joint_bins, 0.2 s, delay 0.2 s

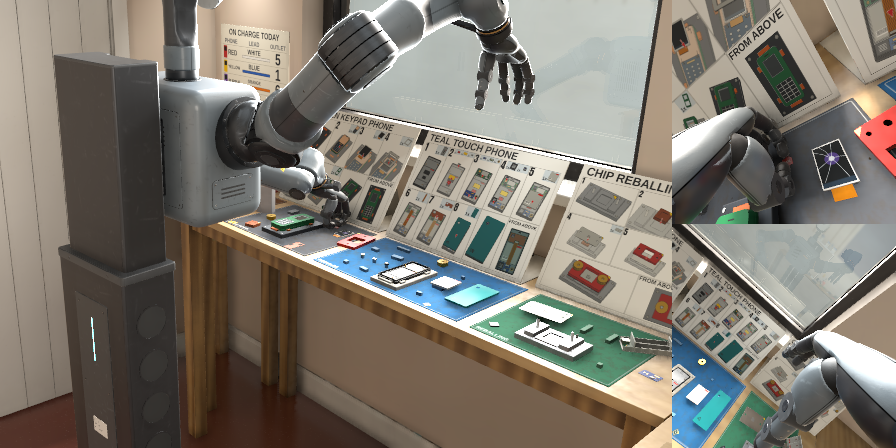R joints 51 133 -31 118 121 -61 18, 466 -421 437, 1 0 -100, 100 0 1, 96, tips 17 -13 122, 29 106 123, 6 107 125, -18 107 121. L joints 46 44 -67 92 24 -63 77, 647 139 -1, 1 0 -100, -99 -14 -1, 0, tips 17 -34 107, 25 -56 109, 6 -44 72, -13 -40 64. Torso joints 644. Base. Camera -825 -1159 667, 71 63 -32, 67 -74 3

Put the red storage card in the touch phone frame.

128 128 128 128 128 128 128 255 128 128 128 128 128 128 128 128 128 128 128 128 129 129 129 130 129 126 127 0 128 128 128 128 128 128 128 128 127 128 128 127 128 128 128 128
